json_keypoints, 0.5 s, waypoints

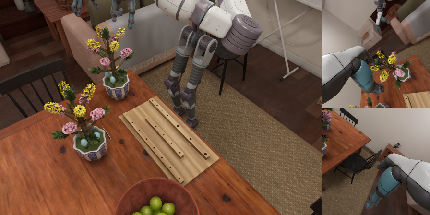R 468 -503 1115, 0 0 -100, 100 0 0, 119, tips 21 -14 152, 30 130 154, 6 130 155. L 553 57 1300, 27 5 -96, -17 98 0, 53, tips 21 -8 153, 21 -109 155, 9 -54 93. Base. Camera 1083 948 1866, -42 -50 -76, -75 66 -1
{"right": {"points": [468.4, -503.1, 1234.9, 398.8, -503.1, 1114.9, 537.8, -502.9, 1114.8], "thumb": [21.3, -13.6, 151.9], "index": [30.0, 129.6, 153.6], "middle": [5.7, 130.3, 154.5]}, "left": {"points": [521.5, 50.9, 1415.0, 547.0, 93.2, 1299.7, 559.7, 21.0, 1299.4], "thumb": [21.4, -7.6, 153.1], "index": [21.2, -108.5, 154.6], "middle": [8.9, -54.0, 92.9]}, "base": [0.0, 0.0, 0.000]}

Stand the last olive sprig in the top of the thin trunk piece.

{"right": {"points": [468.7, -503.8, 1233.8, 399.2, -503.9, 1113.9, 538.2, -503.8, 1113.8]}, "left": {"points": [485.9, 144.4, 1411.5, 509.1, 193.3, 1295.6, 524.5, 106.4, 1295.7], "thumb": [21.4, 2.5, 153.1], "index": [21.2, -118.6, 154.6], "middle": [8.9, -54.0, 93.1]}, "base": [0.2, -0.3, 0.000]}
